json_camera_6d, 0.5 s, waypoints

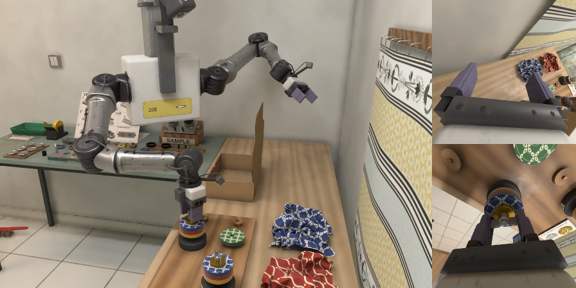R -77 217 1106, 1 94 34, 58 27 -77, 47. L 376 -189 1451, 55 73 -41, -66 7 -75, 94. Base. Camera 706, -1 -94 -34
{"right": {"position": [-0.077, 0.217, 1.106], "rotation": [0.812, -0.210, 0.544, 0.583, 0.272, -0.766], "gripper": 0.047}, "left": {"position": [0.376, -0.189, 1.451], "rotation": [0.514, -0.683, -0.519, -0.660, 0.073, -0.748], "gripper": 0.094}, "base": [0.000, 0.000, 0.000]}

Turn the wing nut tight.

{"right": {"position": [-0.077, 0.217, 1.106], "rotation": [0.999, -0.027, 0.036, 0.044, 0.342, -0.939], "gripper": 0.062}, "left": {"position": [0.376, -0.189, 1.451], "rotation": [0.514, -0.683, -0.519, -0.659, 0.073, -0.748], "gripper": 0.094}, "base": [0.000, 0.000, 0.000]}
